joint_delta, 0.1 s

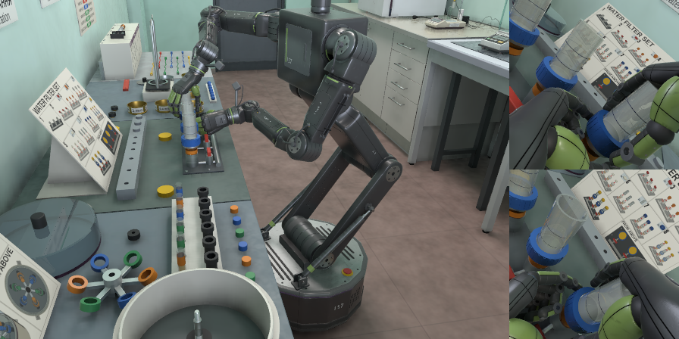R joints 93 61 -108 130 46 -59 68, 430 -191 888, 1 0 -100, 97 25 1, 68, tips 15 5 124, 21 88 125, 4 88 126, -12 88 122, -27 90 109. L joints 24 -2 -79 93 -53 -71 160, 423 -184 858, 61 -76 -22, -78 -63 1, 39, tips 15 -10 124, 15 -83 126, 6 -43 74, -10 -40 64, -22 -40 57. Torso joints 390. Base. Camera 822 1194 1409, -38 -80 -47, -90 43 1

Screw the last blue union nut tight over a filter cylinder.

R503500502501505498498499t500500500i500500500m500500500r500500500l500501500 L500500500500500500500499t500499500i500499500m500500500r500500502l501500502 B500500500
